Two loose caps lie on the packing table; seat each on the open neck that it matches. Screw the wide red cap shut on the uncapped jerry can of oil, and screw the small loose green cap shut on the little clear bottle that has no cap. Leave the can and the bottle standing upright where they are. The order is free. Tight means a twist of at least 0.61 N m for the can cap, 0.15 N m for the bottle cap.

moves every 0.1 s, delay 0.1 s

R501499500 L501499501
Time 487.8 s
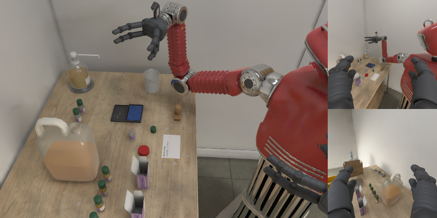C545 R474624450440507420420495560126t518426647i518574647m482574647r482426647e522700496 L570619335462507592593499538126t518574647i518426647m482426647r482574647e626690281

R501501500500501499500t500504500i500496500m500496500r500504500
R502506499501502497500t500507500i500493500m500493500r500507500
R503513497502504495500t500510500i500490500m500490500r500510500
R504521495503506492500t500510500i500490500m500490500r500510500
R504528493504507489500t500509500i500490500m500490500r500510500
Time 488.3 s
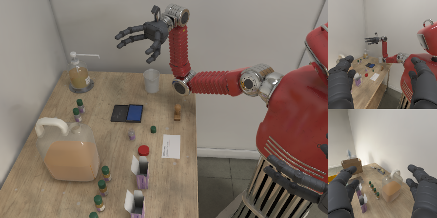C545 R474629449437512423423498563114t518435647i518565647m482565647r482435647e523702496 L570619335462507592593499538126t518574647i518426647m482426647r482574647e626690281

R502534492505509487500t500507500i500489500m500489500r500510500
R498538491506510486500t500505500i500489500m500489500r500511500
R493540490506510486500t500505500i500489500m500489500r500511500
R489542490505510486500t500506500i500489500m500489500r500511500
R485543490505510486500t500507500i500490500m500490500r500511500 L500499500
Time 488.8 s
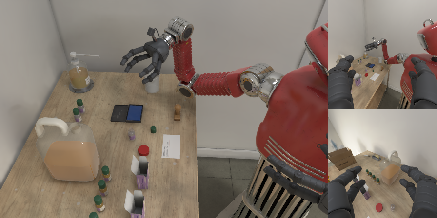C545 R472650444431536438436509576087t518446647i518549647m482549647r482451647e529707498 L570619335462507592593499538126t518574647i518426647m482426647r482574647e626690281

R486542490505509486500t500508500i500496500m500496500r500504500
R490542490506510485500t500509500i500496500m500496500r500504500
R496540491506510486500t500505500i500500499m500500499r500500499
R501539492505510486500t500507500i500483498m500483498r500517498
R505538493505510486500t500499500i500499500m500499500r500501500e504493509
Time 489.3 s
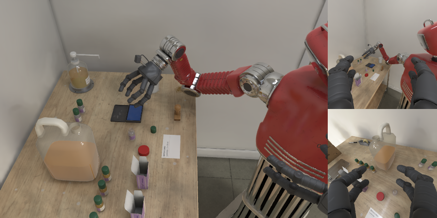C545 R467675439434560455455515588068t518457647i518541647m482541647r482459647e533708500 L570620335462507592593499538126t518574647i518426647m482426647r482574647e626690281

R507537493506510485500t500501499e503485516
R510534493506510486500t500501500e499483513
R512534493505510486500i500503500m500503500r500497500e498479513
R514534492505510485500t500502500e495475513
R515531492505510485500e491469512
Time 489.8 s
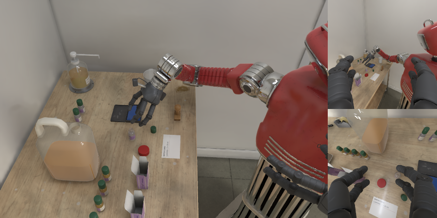C545 R472696435446580475477515596064t518460647i518540647m482540647r482460647e534701507 L570620335462507592593499538126t518574647i518426647m482426647r482574647e626690281

R517530491505510485500e488468508
R520530490505510485500e485470502
R520526491505509487500e485477498
R518521493504508488500e486479497
R514515495503506491500e489482497
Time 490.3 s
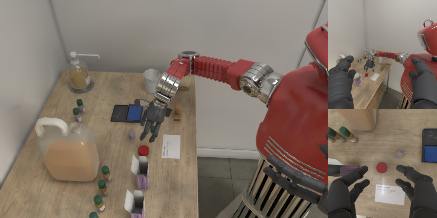C545 R483713431466594492499508600064t518460647i518540647m482540647r482460647e527685510 L570620335462507592593499538126t518574647i518426647m482426647r482574647e626690281

R510510496502504494500
R506505498501502497500
hold
hold
hold
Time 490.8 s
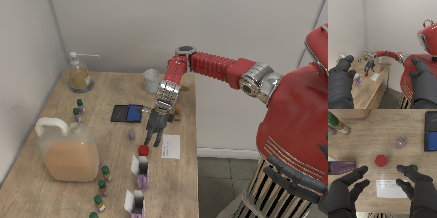C545 R486717430473596497505505600064t518460647i518540647m482540647r482460647e523678509 L570620335462507592593499538126t518574647i518426647m482426647r482574647e626690281

hold
hold
R501498500
hold
hold
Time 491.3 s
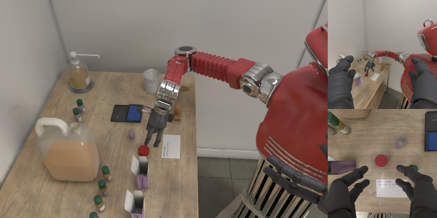C545 R486717430473596496505505600064t518460647i518540647m482540647r482460647e523679509 L570620335462507592593499538126t518574647i518426647m482426647r482574647e626690281

R500499501500500499500
R499502501500500498500
R497506500500500496500
R495512497501500493500
R492517497501500491500
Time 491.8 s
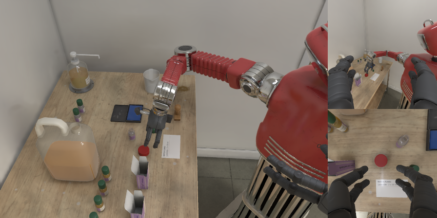C545 R486719429478597497505505600064t518460647i518540647m482540647r482460647e522678509 L570619335462507592593499538126t518574647i518426647m482426647r482574647e626690281

R492519498501501490500e491490494
R493519498501500491500e493512490
R494519498501500492500e494520488
R496519498501500494500
R498518499501500496500
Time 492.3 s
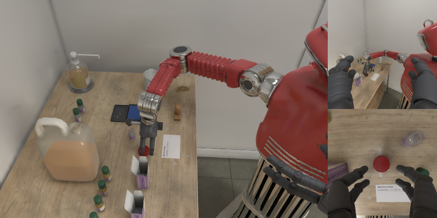C545 R482731428495600500506501600064t518460647i518540647m482540647r482460647e518676504 L570620335462507592592499538126t518574647i518426647m482426647r482574647e626690281

R499514500500500498500
R500510501t500503500i500497500m500497500r500503500 L501498501
R501507500t500506500i500494500m500494500r500506500
R500504500t500509500i500490500m500490500r500510500
Rt500511500i500489500m500489500r500511500
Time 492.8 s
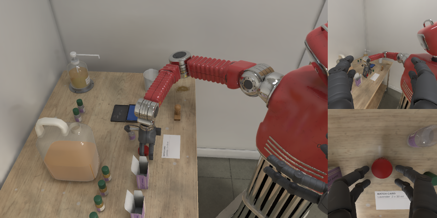C545 R482737428497600500506500600056t518464647i518536647m482536647r482464647e518682502 L570619335462507592593499538126t518574647i518426647m482426647r482574647e626690281

Rt500511500i500488500m500488500r500512500
Rt500506500i500494500m500494500r500506500
Rt500513496i500479494m500482494r500518494
Rt500526489i500461482m500466484r500534484
Rt500536482i500449470m500457473r500543473
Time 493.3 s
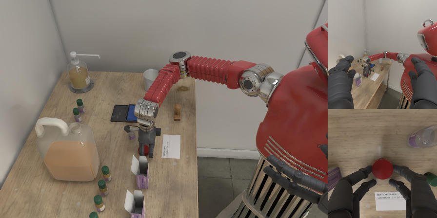C545 R481738428497600500506500600040t518473647i518529647m482518644r482482644e518682502 L570619335462507592593499538126t518574647i518426647m482426647r482574647e626690281

Ri500450471m500470481r500530481
Rt500539481i500447469m500474484r500526484
Rt500538481m500475485
hold
R501497500
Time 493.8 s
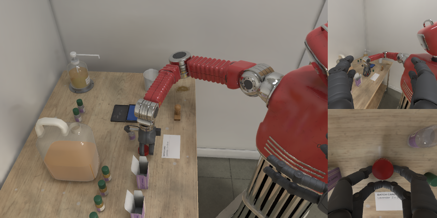C545 R481738428497600500506500600038t518474646i518528646m482505639r482495639e518682502 L570619335462507592593499538126t518574647i518426647m482426647r482574647e626690281

R501493500
R500487501m500474483
R500480500500499500500
R498472499500497501500
R495464498501494503500
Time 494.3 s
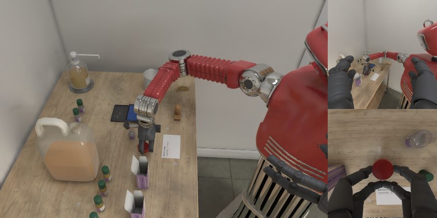C545 R481731428497600500505500600038t518474646i518528646m482505639r482495639e517680502 L570619335462507592593499538126t518574647i518426647m482426647r482574647e626690281

R491461498501492504500
R487459496501489506500e491490492
R484456495501486507500e490484493
R484456495502485507500e489484491
R484456495502485508500e490488490
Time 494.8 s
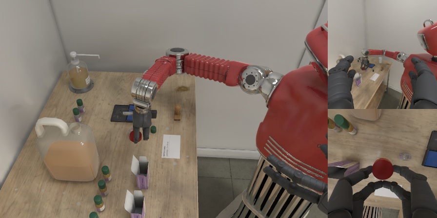C545 R474709426487599500485498599038t518474646i518528646m482505639r482495639e513674499 L570619335462507592593499538126t518574647i518426647m482426647r482574647e626690281

R483456495501485508500e491489490
R483456495501485508500e491487490
R483456495502485508500e491485490
R483455495502484508500e491484489
R483456495501484508500e493484491
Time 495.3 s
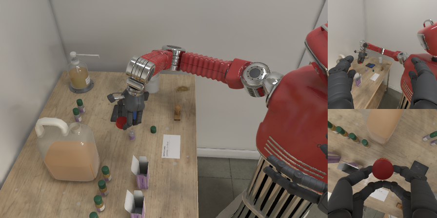C545 R464685423472596498458490590038t518474646i518528646m482505639r482495639e507667493 L570619335462507592593499538126t518574647i518426647m482426647r482574647e626690281

R481459495501485508500e493486490
R476464494501486508500e492490486
R473471492501486508500e493489488
R472481492501488507500e494492488
R474487493501490506500e494497488
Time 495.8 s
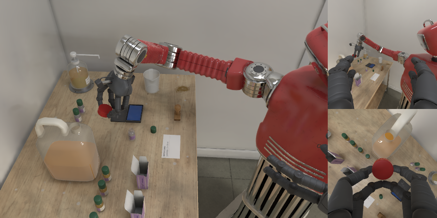C545 R451667419461592490436481575038t518474646i518528646m482505639r482495639e503659486 L570620335462507592593499538126t518574647i518426647m482426647r482574647e626690281

R481494494501494504500e496497492
R487496497500496503500e498498496
R495497499e499499498
hold
hold
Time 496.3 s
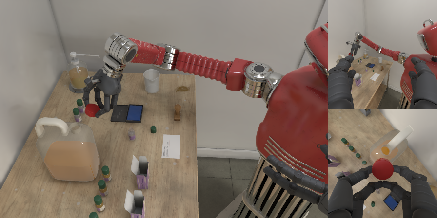C545 R443664416458590488431477569038t518474646i518528646m482505639r482495639e501658482 L570619335462507592593499538126t518574647i518426647m482426647r482574647e626690281

hold
R498499499500500498500
R494500498501500496500
R489501496502500492500
R485502494503500489500
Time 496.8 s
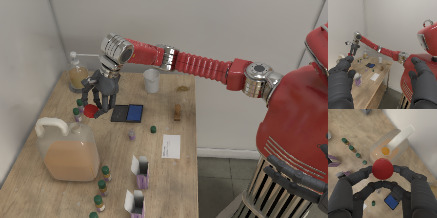C545 R442665416460591488430478568038t518474646i518528646m482505639r482495639e500658480 L570619335462507592593499538126t518574647i518426647m482426647r482574647e626690281

R481503492504500487500e490487468
R478504492504500485500e490480463
R479504492504500485500e493478460 Le500501500
R482504493503499487500e495477460
R485504494503500490500e498480463
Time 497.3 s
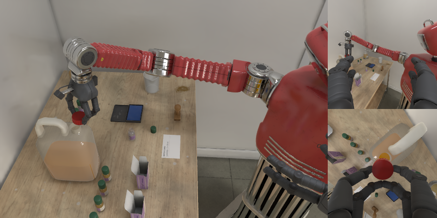C545 R432668412485599494426493567038t518474646i518528646m482505639r482495639e495650461 L570619335462507592592499538126t518574647i518426647m482426647r482574647e626690281

R489506497502500493500e499486469
R494507499501500496500e499494482
R497507501
R499508501500500500500
R501510502
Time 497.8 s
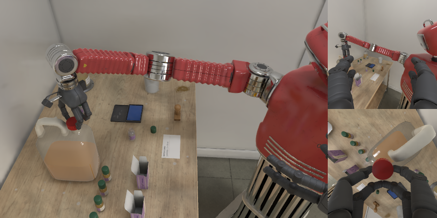C545 R427671409498600497425500567038t518474646i518528646m482505639r482495639e495644448 L570619335462507592593499538126t518574647i518426647m482426647r482574647e626689281

R500508500
R500507500
R501504501
R501503501
hold
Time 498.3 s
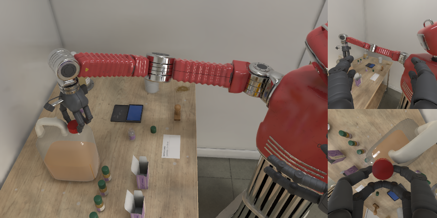C545 R427676410498600497425500567038t518474646i518529646m482505639r482495639e494647449 L570619335462507592593499538126t518574647i518426647m482426647r482574647e626690281

hold
R501503500501508499500
R502503499501518499500
R503503498500528499500
R503503497500536499500
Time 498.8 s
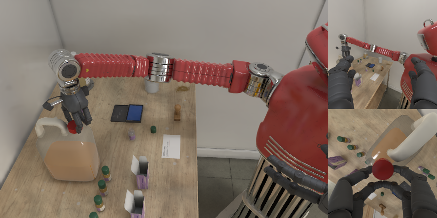C545 R427676409497600498434500575038t518474646i518529646m482505639r482495639e494647449 L570619335462507592593499538126t518574647i518426647m482426647r482574647e626690281

R503503496500540499500
R502503495501540499500
R501503495501539499500
R500503495500540499500
R499503495500540499500
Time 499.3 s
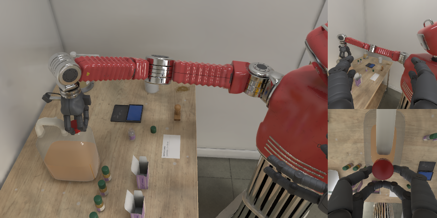C545 R428676406496600500506500600038t518474646i518529646m482505639r482495639e494647447 L570619335462507592593499538126t518574647i518426647m482426647r482574647e626690281

R499503496500540499500
R498503496500540499500
R497503497500539499500
R498503498500532499500
R498503499500523500500
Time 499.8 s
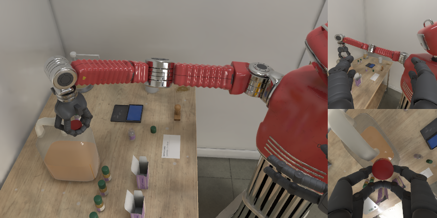C545 R427676403498600502570500571038t518474646i518528646m482505639r482495639e494646441 L570619335462507592593499538126t518574647i518426647m482426647r482574647e626690281

R500503500500513500500
hold
R501503501
R501503501499501499500
hold
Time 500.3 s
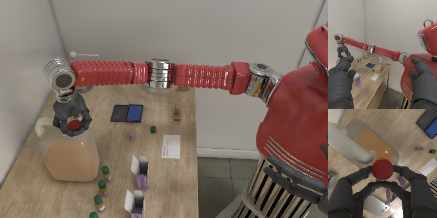C545 R426676403497600503580500560038t518474646i518528646m482505639r482495639e495645439 L570619335462507592593499538126t518574647i518426647m482426647r482574647e626690281

Rt500529488i500457480m500480488r500520488
Rt500510497i500484496m500492496r500507496
Rt500499500i500500501m500499500r500501500
Rm500501500r500499500
Ri500501500
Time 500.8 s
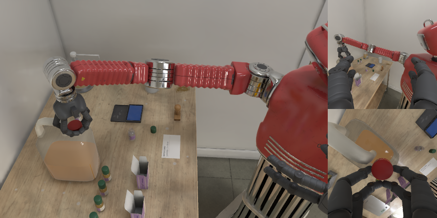C545 R426676403498600502581500559042t519471646i518529647m482506640r482494640e495645439 L570619335462507592593499538126t518574647i518426647m482426647r482574647e626690281

Rt500501500
Rt500498500i500502500m500502500r500498500
Rt500493500i500506500m500511503r500489503
Rt500488500i500510500m500522505r500478505
Rt500491500i500507499m500523505r500476505
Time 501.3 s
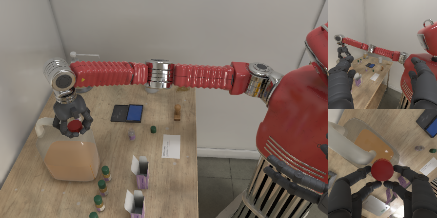C545 R426677403498600502581500559051t519467646i518534647m482513642r482488642e495646439 L570619335462507592593499538126t518574647i518426647m482426647r482574647e626690281

Rt500497500i500503499m500518503r500482503
Rt500502501i500499500m500510502r500490502
R501498501500499500500t500503500i500497500m500506501r500495501
R502498501500492500500t500503500
R503497502500483500500r500498500
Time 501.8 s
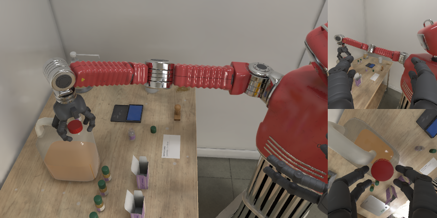C545 R426677403498600502580500559059t519462647i518538646m482534646r482466646e495646439 L570619335462507592593499538126t518574647i518426647m482426647r482574647e626690281

R504497504500473500500
R504497506500465500500
R504497507500462500500
R504497506500462500500
R503497507500461500500
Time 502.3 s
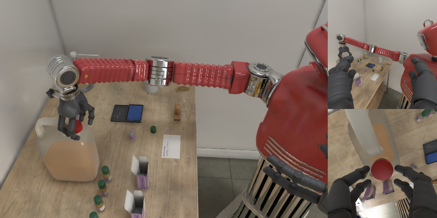C545 R428676405497600501539500592056t519464646i518536646m482536646r482464646e494647444 L570619335462507592593499538126t518574647i518426647m482426647r482574647e626690281

R502497506500461500500
R500497507500460500500
R499497507500461500500
R499497507499461500500
R498498506499463500500t500502500i500498500m500498500r500502500
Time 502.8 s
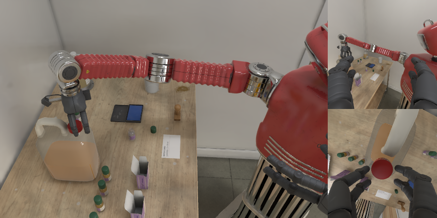C545 R428675408497600499466500594056t519464646i518536646m482536646r482464646e494647449 L570619335462507592593499538126t518574647i518426647m482426647r482574647e626690281

R498499505500469500500t500505500i500495500m500495500r500505500
R499499503500478500500t500508500i500492500m500492500r500508500
R499498501500488500500t500510500i500489500m500489500r500511500
R500498501500498500500t500511500i500488500m500489500r500511500
R502499500500508500500t500509498i500487497m500488497r500512497
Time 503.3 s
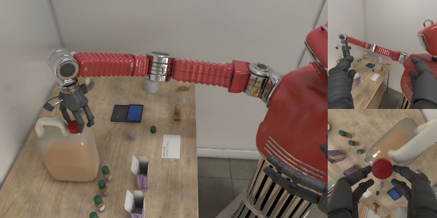C545 R427675410498600497426501567043t519471647i518530647m482529647r482471647e494646449 L570619335462507592593499538126t518574647i518426647m482426647r482574647e626690281

R503499499500517500500t500523491i500468487m500472488r500528488
R503500498500528500500t500534482i500452472m500460475r500540475
R503499496500535500500t500535482i500451471m500466478
R503499495500539500500t500540480i500448470m500474484r500526484
R503499495500540500500m500475485
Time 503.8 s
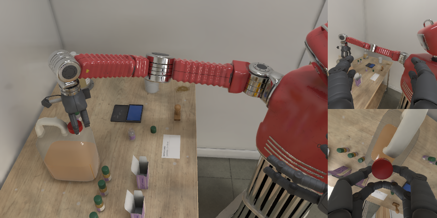C545 R428676408498600499463500593039t518473646i518528646m482505638r482495638e494647449 L570619335462507592593499538126t518574647i518426647m482426647r482574647e626690281

R502499495500540500500t500539481r500525485
R500499495500540500500m500474484r500526484
R500499495500539500500
R499499495500539500500
R498499496500540500500
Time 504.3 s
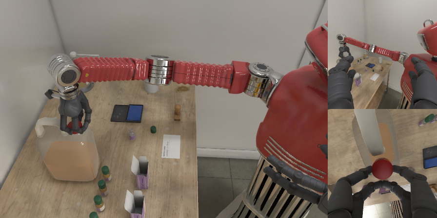C545 R428676405497600501536500593038t518473646i518528646m482505640r482495640e494647446 L570619335462507592593499538126t518574647i518426647m482426647r482574647e626690281

R498499496500538500500
R498499497500531500500
R498499499500522500500
R500499500500512500500
hold
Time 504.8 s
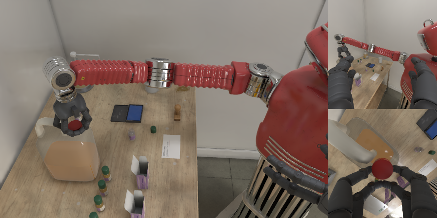C545 R426676403498600502580500560038t518473646i518528646m482505640r482495640e495645439 L570619335462507592593499538126t518574647i518426647m482426647r482574647e626690281

R501499501500501500500
hold
Rt500531488i500458481m500479488r500520488
Rt500511497i500484496m500492496r500508496
Rt500499500i500500501m500499500r500501500
Ri500501500m500500499r500499500
Rm500500499
Rt500500499i500500499m500500499r500500499
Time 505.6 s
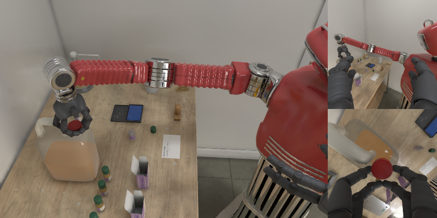C545 R426676403498600502581500559043t518470646i518530647m482507640r482493641e495645439 L570619335462507592593499538126t518574647i518426647m482426647r482574647e626690281

Rt500498500i500502500m500502500r500498500
Rt500494500i500506500m500511503r500489503
Rt500489500i500510500m500521505r500479505
Rt500492500i500507500m500524505r500477505
Rt500497500i500503500m500519503r500482503
Rt500501500i500499500r500489501
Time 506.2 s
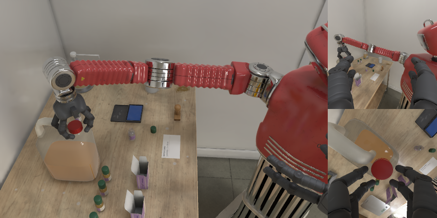C545 R426676403498600502581500559061t518461646i518538646m482524645r482476645e495645439 L570619335462507592593499538126t518574647i518426647m482426647r482574647e626690281

R501498501500498500500t500503501i500498500m500505501r500494501
R502498501500492500500
R503498502500483500500t500502500m500502500
R504499504500473500500t500501500m500501500
R504498506500465500500e499506512
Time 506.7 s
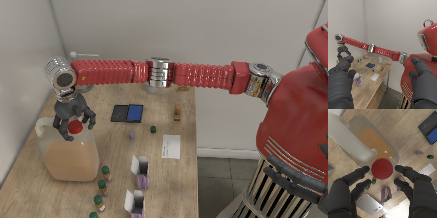C545 R427676403498600502569500573057t518464647i518536646m482535646r482464647e495645440 L570619335462507592593499538126t518574647i518426647m482426647r482574647e626690281

R504498507500462500500e499507512
R503498506500462500500
R502498506500461500500
R502498507499460500500
R501498507499461500500
